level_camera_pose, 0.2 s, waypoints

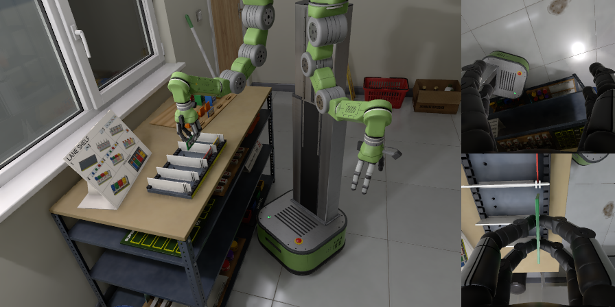R -247 745 1237, 0 100 0, 94 0 -33, 0, tips 18 -7 146, 18 7 146, -18 7 146, -18 -7 146. L 404 791 945, 0 100 0, -64 0 -77, 126, tips 18 74 147, 18 -74 147, -18 -74 147, -18 74 147. Base. Camera 957, -6 56 83, 99 10 0
R438686559500600500594500467000t500500500i500500500m500500500r500500500 L601698486500600500436500423126t500500500i500500500m500500500r500500500 B500500500

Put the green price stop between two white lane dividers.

R439686560500600500594500467000t500514493i500478488m499478487r500522488 L601697487500600500437500423126
